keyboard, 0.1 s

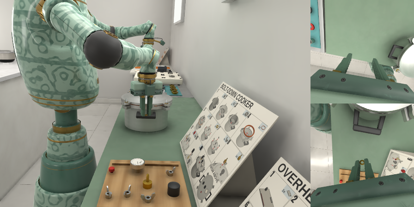R -24 282 883, 0 100 1, 92 -1 40, 14. L -38 168 1453, 0 100 0, 1 0 -100, 60. Base. Camera 422, 1 27 96, 100 -4 0

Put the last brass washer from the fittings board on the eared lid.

R> d6 r8 w26 x14
